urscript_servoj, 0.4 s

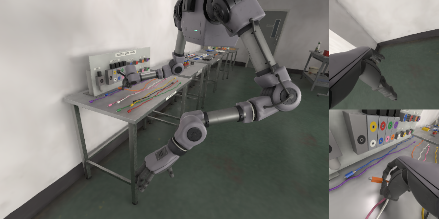R joints -7 17 86 -25 -72 124, 395 -506 62, 40 -8 -91, -28 -96 -4, 0, tips 15 38 108, 22 54 109, 5 45 63, -12 43 55, -28 40 51. L joints -33 29 112 14 -41 16, 311 392 64, 0 0 -100, -100 0 0, 96, tips 15 12 123, 26 -105 124, 5 -106 125, -16 -106 122, -40 -102 103. Torso joints 643. Base. Camera 409 810 542, -24 -86 -45, -97 24 5
servoj([-0.1223, 0.2982, 1.4986, -0.4285, -1.2644, 2.1726]) # right
rq_move(255) # right
set_thumb([0.015, 0.038, 0.108]) # right
set_index([0.022, 0.054, 0.109]) # right
set_middle([0.005, 0.045, 0.063]) # right
set_ring([-0.012, 0.043, 0.055]) # right
set_little([-0.028, 0.040, 0.051]) # right
servoj([-0.5783, 0.5031, 1.9569, 0.2523, -0.7072, 0.2842]) # left
rq_move(0) # left
set_thumb([0.015, 0.012, 0.123]) # left
set_index([0.026, -0.105, 0.124]) # left
set_middle([0.005, -0.106, 0.125]) # left
set_ring([-0.016, -0.106, 0.122]) # left
set_little([-0.040, -0.102, 0.103]) # left
set_torso([0.643])
set_base([0.000, 0.000, 0.0000])

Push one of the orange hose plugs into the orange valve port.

servoj([-0.0018, 0.2940, 1.4228, -0.3978, -1.5999, 2.5301]) # right
rq_move(254) # right
set_thumb([0.017, 0.050, 0.102]) # right
set_index([0.021, 0.045, 0.103]) # right
set_ring([-0.012, 0.043, 0.056]) # right
set_little([-0.027, 0.040, 0.051]) # right
servoj([-0.5781, 0.5023, 1.9568, 0.2529, -0.7075, 0.2833]) # left
